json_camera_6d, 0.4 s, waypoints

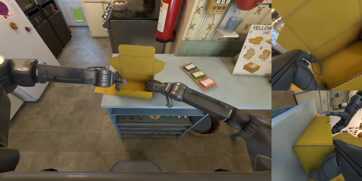R 93 -17 660, -1 -7 100, -97 -24 -3, 25, tips 12 22 104, 18 60 106, 4 58 105, -11 55 102, -23 55 92. L -96 -39 624, 13 53 84, 1 84 -53, 81, tips 12 5 104, 18 -82 106, 4 -96 102, -11 -92 101, -24 -90 85. Base. Head 0 52. Camera 1344, 0 -60 -80
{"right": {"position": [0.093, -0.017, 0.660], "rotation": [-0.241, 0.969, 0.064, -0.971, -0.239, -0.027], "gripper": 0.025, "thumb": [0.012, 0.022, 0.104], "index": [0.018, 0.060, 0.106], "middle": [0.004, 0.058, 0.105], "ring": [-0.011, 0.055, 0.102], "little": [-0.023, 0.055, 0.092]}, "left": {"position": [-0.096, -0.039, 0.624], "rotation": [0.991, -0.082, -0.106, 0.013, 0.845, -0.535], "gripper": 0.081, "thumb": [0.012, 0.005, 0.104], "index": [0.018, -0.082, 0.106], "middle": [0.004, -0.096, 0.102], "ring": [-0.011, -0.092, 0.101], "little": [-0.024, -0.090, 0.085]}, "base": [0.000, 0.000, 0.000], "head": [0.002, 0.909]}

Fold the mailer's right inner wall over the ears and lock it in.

{"right": {"position": [0.093, -0.016, 0.660], "rotation": [-0.241, 0.968, 0.068, -0.971, -0.239, -0.032], "gripper": 0.010, "thumb": [0.011, 0.029, 0.102], "index": [0.018, 0.060, 0.106], "middle": [0.004, 0.057, 0.105], "ring": [-0.011, 0.051, 0.101], "little": [-0.023, 0.055, 0.092]}, "left": {"position": [-0.097, -0.037, 0.626], "rotation": [0.991, -0.085, -0.103, 0.016, 0.843, -0.538], "gripper": 0.081, "thumb": [0.013, 0.019, 0.100], "index": [0.017, -0.091, 0.104], "middle": [0.003, -0.092, 0.105], "ring": [-0.011, -0.092, 0.101], "little": [-0.024, -0.090, 0.085]}, "base": [0.000, 0.000, 0.001], "head": [-0.012, 0.905]}
